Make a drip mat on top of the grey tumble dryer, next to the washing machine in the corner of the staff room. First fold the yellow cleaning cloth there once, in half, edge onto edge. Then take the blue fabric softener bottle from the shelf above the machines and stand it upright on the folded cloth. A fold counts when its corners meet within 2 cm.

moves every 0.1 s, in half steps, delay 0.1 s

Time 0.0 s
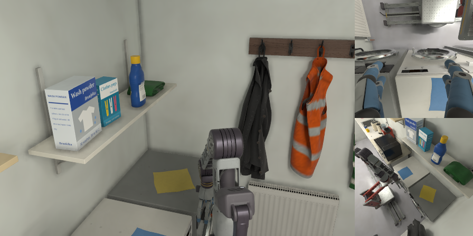C523 R529757561500600500466500406126t518426647i518574647m482574647r482426647e539630493

hold
B500495500
B500484500
B501468500
B501454500
B501444500
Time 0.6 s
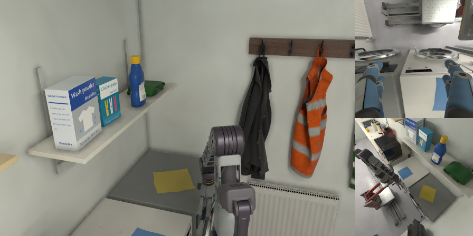C523 R531757569500600500466500406126t518426647i518574647m482574647r482426647e540630498

B501440500
B502441500
B501448500
B501460500
B500476500
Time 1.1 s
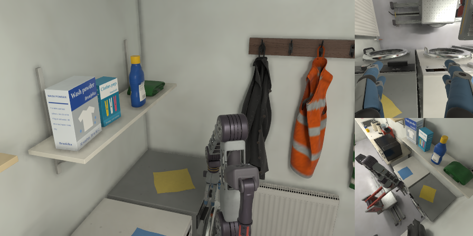C523 R541757596500600500466500406126t518426647i518574647m482574647r482426647e550630526

hold
hold
hold
hold
hold
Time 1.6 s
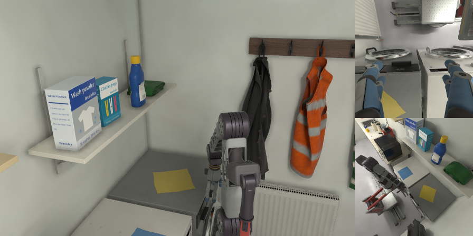C523 R542757600500600500466500406126t518426647i518574647m482574647r482426647e552630531

hold
R494504513502512500500t500503500i500498500m500498500r500502500
R488508529504524501500t500506500i500494500m500494500r500506500
R483512540504532501500t500509500i500491500m500491500r500509500
R482512542504536503500t500510500i500490500m500490500r500510500
R482512544504538503500t500509500i500490500m500490500r500510500
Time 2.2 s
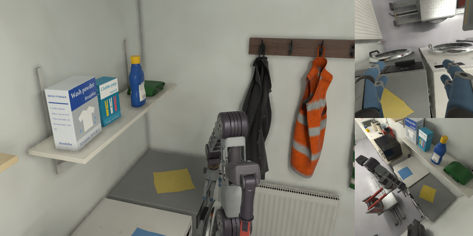C523 R540758605500600502454502411119t518433647i518567647m482567647r482433647e551630535

R482512546506538503500t500507500i500490500m500490500r500510500
R480514546506538501500t500505500i500489500m500489500r500511500
R480512546506538501500t500505500i500489500m500489500r500511500
R480512544506538501500t500506500i500489500m500489500r500511500
R482512544506538503500t500507500i500489500m500489500r500511500
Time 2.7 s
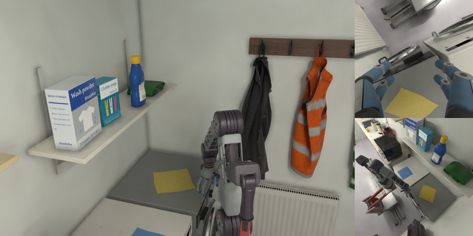C523 R534762617500600507425504434088t518445647i518550647m482550647r482450647e548634547

R482514544506540503500t500508500i500489500m500489500r500511500
R482514546506540503500t500508500i500489500m500489500r500511500
R480512546506538501500t500509500i500489500m500489500r500511500
R482512546506538501500t500509500i500488500m500488500r500512500
R480512544506538501500t500509500i500494500m500494500r500506500
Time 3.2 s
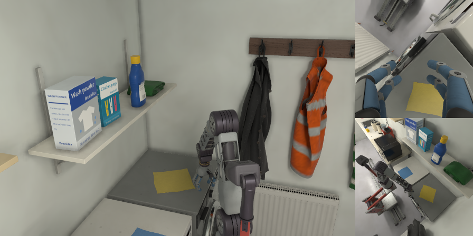C523 R530765628501599511408505461062t518457647i518535647m482535647r482465647e545637555

R482512544506538503500t500509500i500494500m500494500r500506500
R480512544504538503500t500510500
R482514546504538501500t500506500
R480514546506538501500t500506500
R482512546506538501500
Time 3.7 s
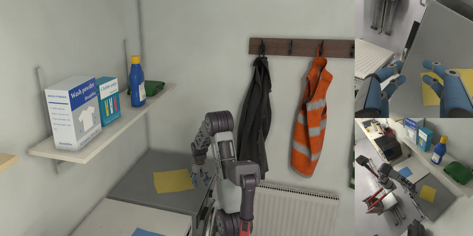C523 R525768639504599514400505494039t518471647i518526647m482526647r482474647e541641564

R482512546506538503500
R480512546506538503500
R480512544506538501500
R480514544506538501500
R482514546506538501500
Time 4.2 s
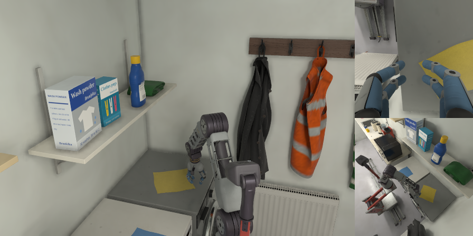C523 R520771651508598516404503528035t518474647i518526647m482526647r482474647e537647573

R482512546506538503500
R483510538504532503500
R488508529504524501500
R492504515502514500500
R497502506
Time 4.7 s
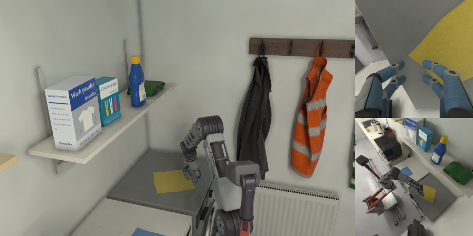C523 R516774661511598517416500554035t518474647i518526647m482526647r482474647e533654580

hold
hold
R500508502
R495518505
R493530509
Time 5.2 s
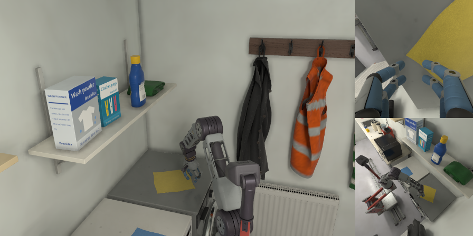C523 R516775662512598517418500557035t518474647i518526647m482526647r482474647e532655581

R491532509502500500500
R493530509
R495522505
R497514504
hold
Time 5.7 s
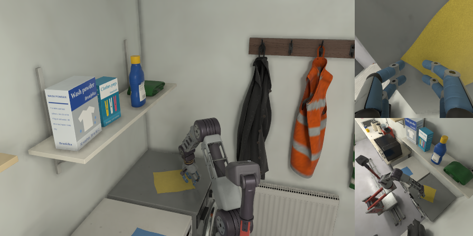C523 R514782664512598517418500557035t518474647i518526647m482526647r482474647e530659585

hold
hold
R500502500
R500506500
R500512500
R500512500
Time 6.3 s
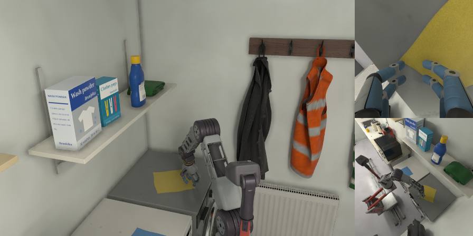C523 R514784664512598518418500557035t518474647i518526647m482526647r482474647e530660586

R500512500
R500512500
R500514500
R500514500
R500512500
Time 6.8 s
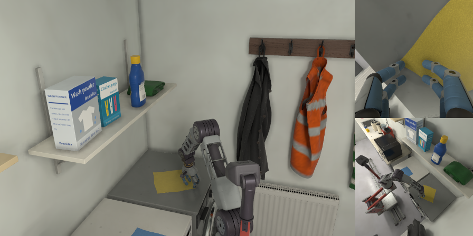C523 R514787664512598518418500557035t518474647i518526647m482526647r482474647e529661587

R500500500i500501500
hold
hold
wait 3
R500502498t500499500
R500504498t500499500
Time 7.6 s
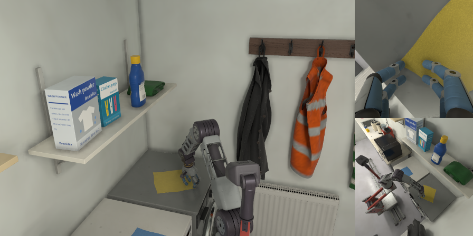C523 R514787664512598517418500557036t518474647i518526647m482526647r482474647e529661587

Rt500499500
Rt500499500
R500504500t500499500
hold
Rt500502500i500498500m500497500r500503500
Rt500505500i500495500m500494500r500506500
hold
R500506500t500505500i500495500m500494499r500506499
Rt500505500i500495500m500494499r500506499
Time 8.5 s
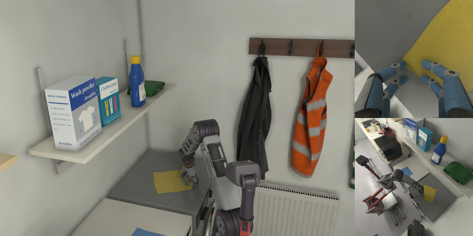C523 R514787664511598518418499557030t518478646i518524647m482521647r482479647e529661587

Rt500505500i500495500m500494500r500506500
Rt500504500i500495500
Rt500504500i500495500m500495500r500505500
R502504498t500504500i500495500m500495500r500505500
Rt500504500i500495500m500495500r500505500
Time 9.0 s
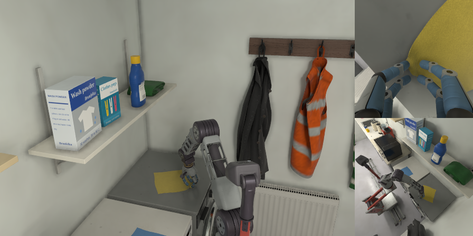C523 R514787664511598518418499557019t518485646i518520647m482514647r482486647e529661587

R502506500t500504500i500495500m500495500r500505500
Rt500504500i500495500m500495500r500505500
Rt500504501i500495500m500494500r500506500
Rt500504501i500495500m500494500r500506500
Rt500504500i500495500m500494499r500506499
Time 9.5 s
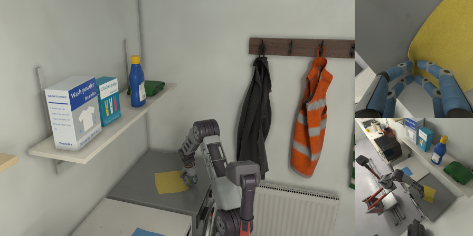C523 R514787664511598518418499557007t518491646i518514647m482507647r482493647e529661587

Rt500505500i500495500m500493499r500507499
Rt500505500i500495500
R500506498t501500500i500497500
R500506500t500512494i500481492m500478489r500522489
R500506500t500524486i500466480m500463475r500537475
Rt500532478i500456468m500454462r500546462
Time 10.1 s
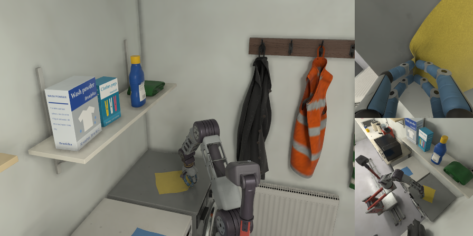C523 R514787664511598517418499557000t518496647i518512647m482505648r482495648e529661587

hold
Ri500456469m500455463
hold
Rt500530479
R498498500
R491490505
R483478510
R474466513500498498500t500526484i500462477m500461472r500539472
R466458514t500520489i500470484m500469480r500531480
R460458515498494500500t500516492i500476488m500474485r500526485
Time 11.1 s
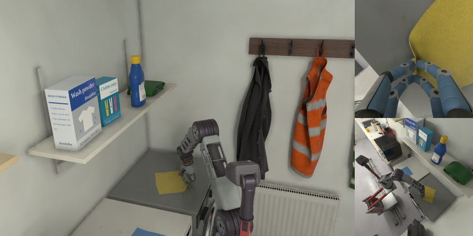C523 R511783666512598518417500556000t518496647i518512647m482505648r482495648e528661586

R455464516498490500500
R452472516498482498500
R446478513500478498500
R446480513500476500500
R444482513500474500500
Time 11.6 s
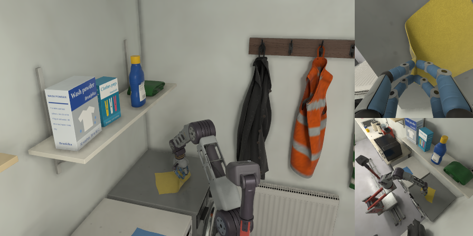C523 R499774669511598518411501546001t518495647i518512647m482505648r482495648e524661585

R444482509498470498500
R443482503498466498500
R446478499500464498500
R452474498500462498500
R456466498500464498500
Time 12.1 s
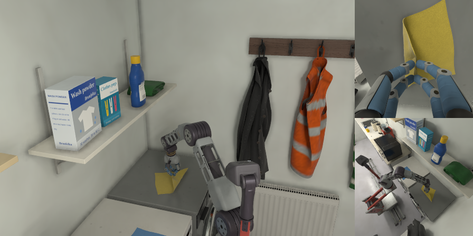C523 R485769671507598520402503521001t518495647i518512647m482505648r482495648e518663584

R462458501500466498500
R463452503500470498500
R465452504500470498500
R468462498500468498500
R473476492500466498500
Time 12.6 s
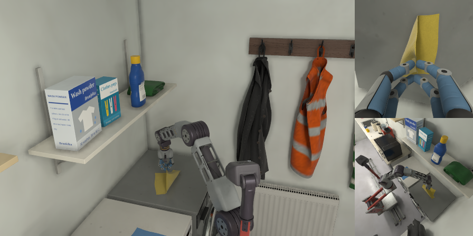C523 R474758671503598522401505489001t519495647i518512647m482505648r482495648e516661581

R478500483500464498500
R483524476500462498500i500476488
R488540470500462498500
R492546471501462496500
R494548471501462496500
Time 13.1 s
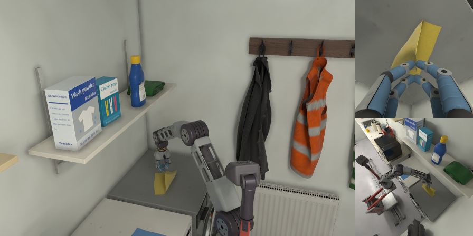C523 R469760667498597522408507461001t519495647i518512647m482505648r482495648e515660579

R493548473500462498500
R495542479500470498500
R496532485500478500500
R499518492500488500500
hold
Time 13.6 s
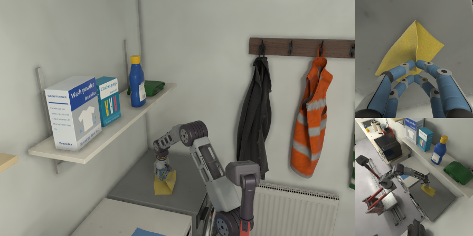C523 R467771661494597522423510436001t519495647i518512647m482505648r482495648e514660579

hold
hold
hold
R497486504500510500500
R497470510500520500500
R496456516500530500500
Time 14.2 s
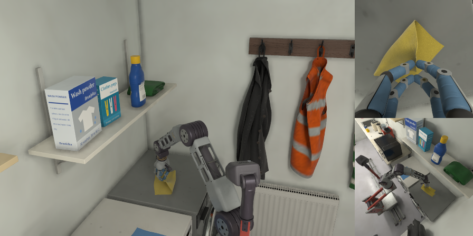C523 R467770661494597522422509438001t519495647i518512647m482505648r482495648e514660579

R498452518500532502500
R498454518500530502500
R498458516500528502500
R498464516500524500500
R498464516500522502500
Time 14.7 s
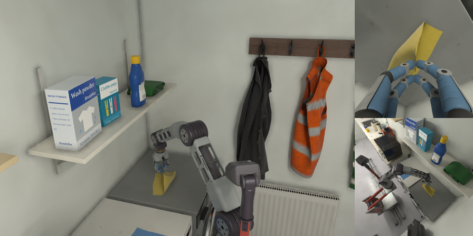C523 R467759665499597523409508460001t519495647i518512647m482505648r482495648e514659578

R498468514500520502500
R499472510500516502500
R499484506500510500500
hold
hold
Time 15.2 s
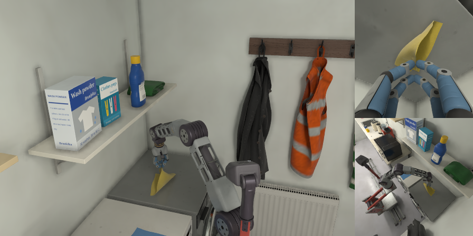C523 R467752668501597522404507473001t519495647i518512647m482505648r482495648e514660578

hold
R485502504
R470504510498502500500
R458506515
R455506516500502500500
R454506516
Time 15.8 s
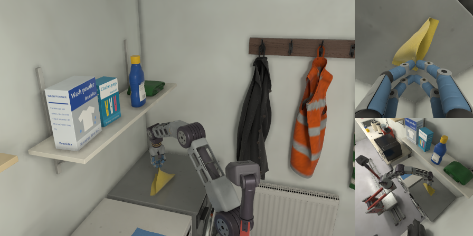C523 R460753670501598522404507474001t519495647i518512647m482505648r482495648e509665581

R455506516500502500500
R462504515
R468504512500502500500
R481502506
R492500503
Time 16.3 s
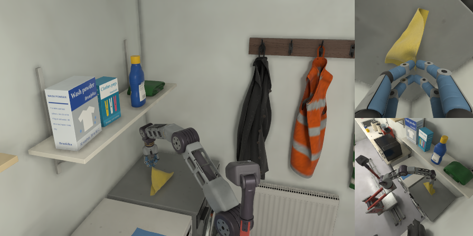C523 R451754673502598521403507475001t519495647i518512647m482505648r482495648e504672585

hold
hold
R502502498
R503510490500496500500
R507522481500492500500
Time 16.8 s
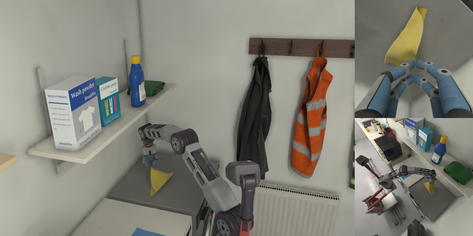C523 R450755673502598522403507475001t519495647i518512647m482505648r482495648e504673585

R510532471500488500500
R512538467500486498500
R513540463500486498500
R513540463500484498500
R515540464502484498500
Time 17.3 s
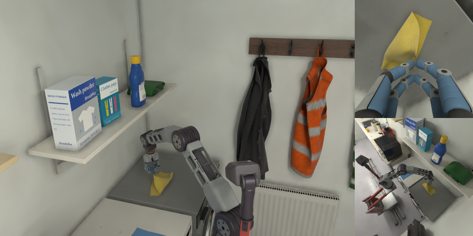C523 R453763665500598522407508465001t519495647i518512647m482505648r482495648e505668581

R513542465500484498500
R513540465500486500500
R512540467500486500500
R510530473500488498500
R507522481500492498500
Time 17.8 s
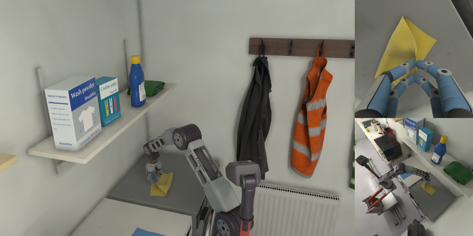C523 R456774657498597523412510453001t519495647i518512647m482505648r482495648e506664578

R504512488500496500500
hold
hold
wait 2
R497510496500494498500
R493520489503486496500
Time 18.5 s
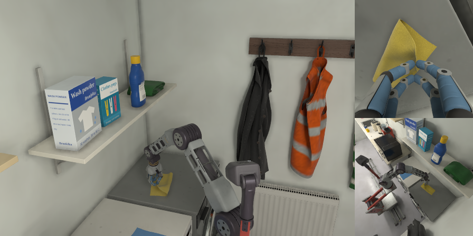C523 R457776655498597523414510450001t519495647i518512647m482505648r482495648e507663577

R490530485503480494500
R492532483503478494500
R494530487502480498500
R497522490502484500500
R499512496
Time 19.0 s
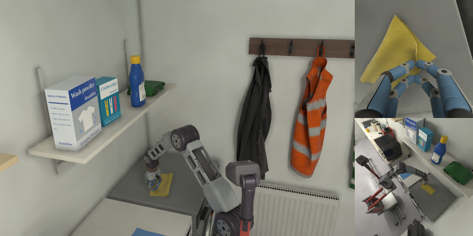C523 R455783651497597525424514437001t519495647i518512647m482505648r482495648e504665577

hold
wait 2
R500500498
R498500498t499511493i500481490m500480488r500520488
R496500497t499498498i500494496m500497495r500503495
R494500497t500486500i500507499m500513498r500487498
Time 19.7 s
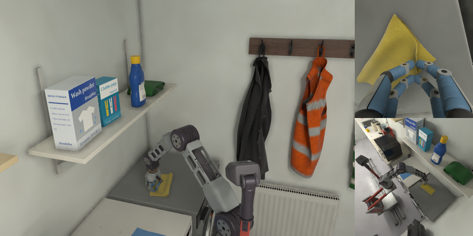C523 R455784651497597525425514435001t519495647i518512647m482505648r482495648e504665577

R493500495t500483500i500511500m500516499r500484499
R493498493498500500500i500513502
R489492491493498507500t500494500i500507501
R486488486486498514500i500502500
R480490483486500516500
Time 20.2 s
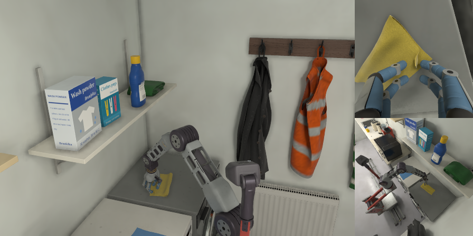C523 R452783649494597522425510434028t519478646i518522647m482521647r482479647e504664577

R476498481488500513500m500501500r500499500
R476508481
R478518481
R480522481
R484520486
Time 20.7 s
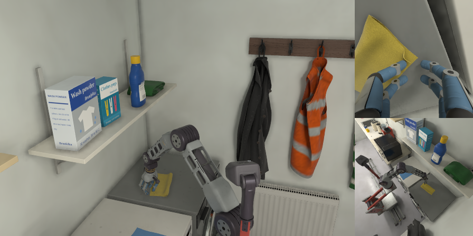C523 R447784644487598515425500434028t519477647i518522646m482522647r482478647e503665577

R491512491
R496502497
R500484500
R502468500500502500500
R510444499500508500500
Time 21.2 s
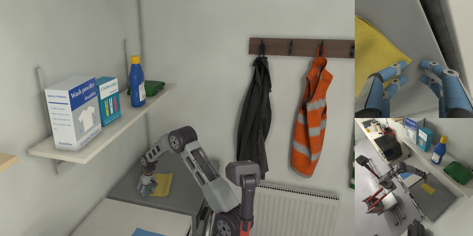C523 R445786642487598515425500434028t519478646i518522646m482522647r482478647e502666576

R518432498500516500500
R533426496500526500500
R543432496500534500500
R549436496500538500500
R551442497500538500500
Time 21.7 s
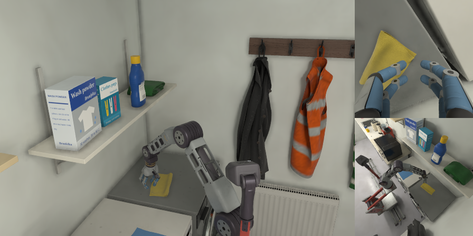C523 R451769642489598517415500448028t519478646i518522646m482522647r482478647e509656570

R547444496500538500500
R545448496500536500500
R534458498500528500500
R524472499500518498500
R510488499500510498500
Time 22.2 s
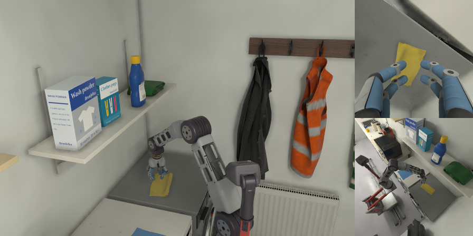C523 R463756641494598520403499476028t519478646i518522646m482522647r482478647e517648563

R504496499
hold
hold
R508488499494510501500t500498500i500502500m500502500r500498500
R521474497486520502500t500495500i500506500m500506500r500494500
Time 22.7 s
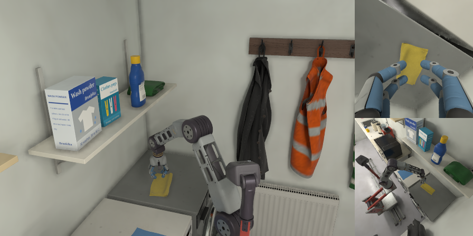C523 R464754641496598520402500481028t519478646i518522646m482522647r482478647e518647562

R529464496481530504500t500492500i500509500m500509500r500491500
R533460496481532504500t500490500i500511500m500511500r500489500
R533458494479534503500t500489500i500511500m500511500r500489500
R533456496479534503500t500489500i500512500m500511500r500489500
R531456496479534503500t500489500i500512500m500512500r500488500
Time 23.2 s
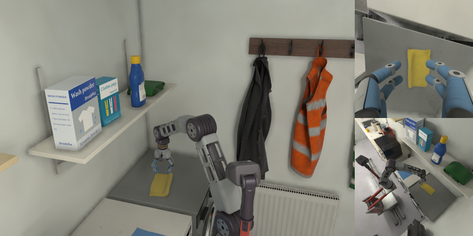C523 R472744639497600505400496508055t519464647i518535647m482535647r482465647e522646563

R533452496479534505500t500489500i500512500m500512500r500488500
R531450498481534506500t500489500i500512500m500512500r500488500
R529448498481534508500t500489500i500512500m500512500r500488500
R524444499481534508500t500489500i500512500m500512500r500488500
R524442499481534510500t500489500i500511500m500511500r500489500
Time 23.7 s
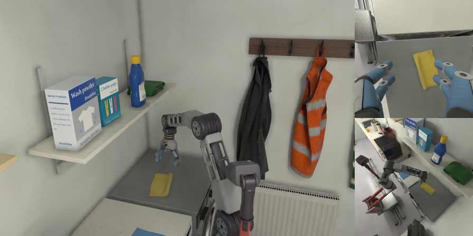C523 R479732638490599490408495538090t519447647i518553647m482553647r482447647e528644564

R522438499481534510500t500489500i500511500m500511500r500489500
R520434501482534512500t500490500i500511499m500511499r500489499
R516430502482534514500t500488500i500511500m500511500r500489500
R514426504484534514500t500494501i500509500m500509500r500491500
R512424504484532516500t500496500
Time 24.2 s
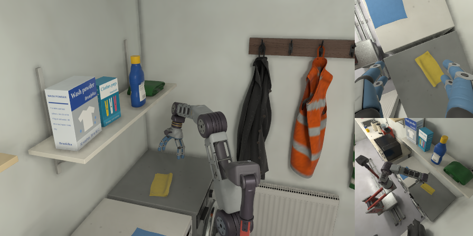C523 R484715638475595479424494565126t519428647i518571647m482571647r482429647e534643564

R510420503484532518500i500501500m500501500r500499500
R509418505486532518500
R507416505486532518500
R507414505487532521500
R507412505487532521500
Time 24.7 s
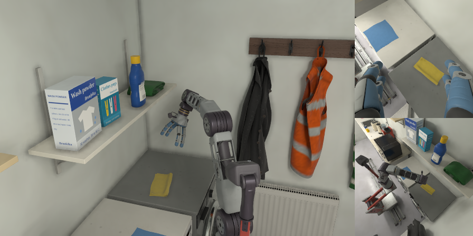C523 R486694639455586477446495584126t519426647i518574647m482574647r482426647e540641562

R506408503487532522500
R505406505487530522500
R508402503489528525500
R505400505490528527500
R506394503492528529500
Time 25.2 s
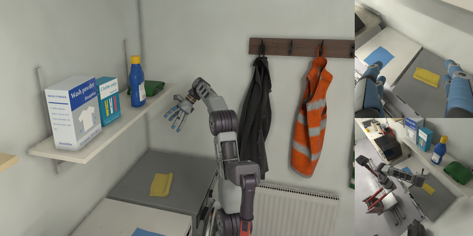C523 R487666640431571484474496596126t519426647i518574647m482574647r482426647e547638558

R504392503494528529500
R505392505496526530500
R503390504496524530500
R503392504496522532500
R502390502498522532500
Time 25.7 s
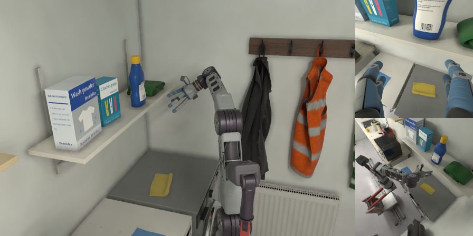C523 R488641641415553497495497600126t519426647i518574647m482574647r482426647e550636553

R499392504500522532500
R491400505500520532500
R474428511500516532500
R457458517500512528500
R455488518501506520500
